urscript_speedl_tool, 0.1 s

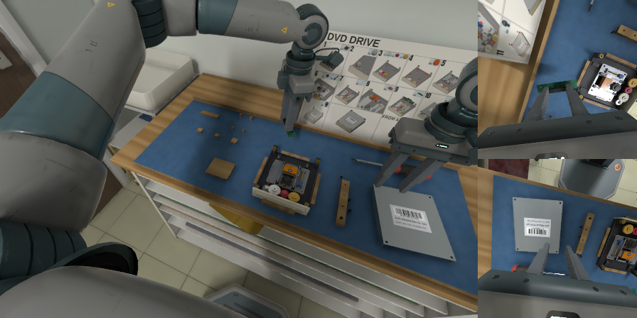R 359 416 271, 0 100 0, -95 0 33, 42. L 146 421 500, 0 100 0, 10 0 -99, 43. Camera 511, 0 77 64, 100 0 0

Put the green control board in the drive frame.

speedl(in_tool([0.000, 0.000, 0.000, 0.00, 0.00, 0.00]), a=5) # right
rq_move(172) # right
speedl(in_tool([0.047, 0.071, -0.001, 0.00, -0.01, 1.73]), a=5) # left
rq_move(190) # left
